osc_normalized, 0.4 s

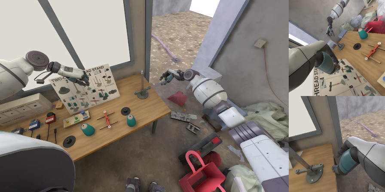R 800 -4 132, -18 65 -74, 96 27 0, 21, tips 22 30 153, 23 87 154, 9 54 93. L 537 513 250, 24 -1 -97, -37 92 -10, 0, tips 22 -49 153, 24 -69 155, 8 -56 78. Base. Camera 118 14 752, 61 13 -78, 20 -98 0

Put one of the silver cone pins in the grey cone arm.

[0.000, 0.000, 0.000, 0.000, 0.000, 0.000, 0.65, 0.000, 0.000, 0.000, 0.000, 0.000, 0.000, 0.000, 0.000, 0.000, 0.106, -0.136, 0.011, -0.036, 0.058, 0.024, 1.00, 0.000, 0.000, 0.000, 0.000, 0.000, 0.000, 0.000, 0.000, 0.000, 0.000, 0.000, 0.000]
